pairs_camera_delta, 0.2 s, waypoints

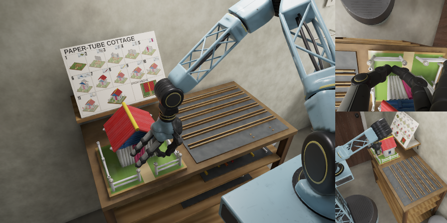R -7 163 992, -4 81 59, -91 22 -35, 0, tips 0 -10 175, 30 125 157, 0 10 177, -30 125 157. Base. Camera 870, -3 -79 -62

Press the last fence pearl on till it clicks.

position x=+56 y=-10 z=+22 rotation rx=+0.3 ry=+0.2 rz=-0.1 thumb thumb_x=+0 thumb_y=+2 thumb_z=-1 index index_x=+0 index_y=+0 index_z=+0 middle middle_x=+0 middle_y=-4 middle_z=-2 ring ring_x=+0 ring_y=+0 ring_z=+0 | base forward=+0 left=+0 turn_left=+0.0
